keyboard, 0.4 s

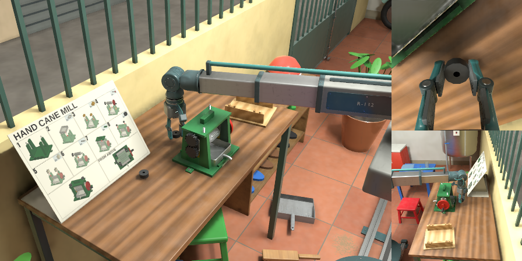R -77 835 1248, 0 100 -1, -93 0 -38, 32. Camera 883, 0 55 84, 100 0 0

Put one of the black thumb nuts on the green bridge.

> d15 r79 s22 q12 x11
